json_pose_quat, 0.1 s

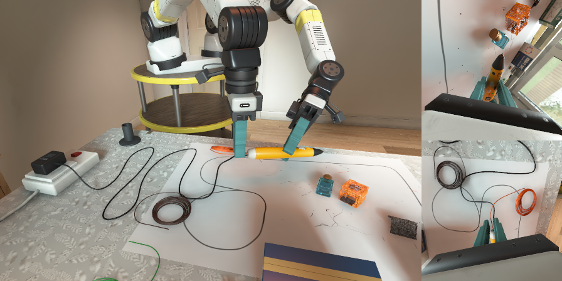R 780 -218 85, -1 -1 -100, -90 44 0, 13. L 829 -112 69, 33 -80 -50, 55 -27 79, 31. Camera 1188 -504 368, -79 41 -46, 48 88 -4
{"right": {"position": [0.780, -0.218, 0.085], "rotation": [0.004, 0.528, -0.849, 0.001], "gripper": 0.013}, "left": {"position": [0.829, -0.112, 0.069], "rotation": [0.498, 0.797, 0.342, -0.008], "gripper": 0.031}}

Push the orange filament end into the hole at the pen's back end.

{"right": {"position": [0.780, -0.218, 0.084], "rotation": [0.001, 0.528, -0.849, -0.002], "gripper": 0.042}, "left": {"position": [0.828, -0.113, 0.069], "gripper": 0.000}}
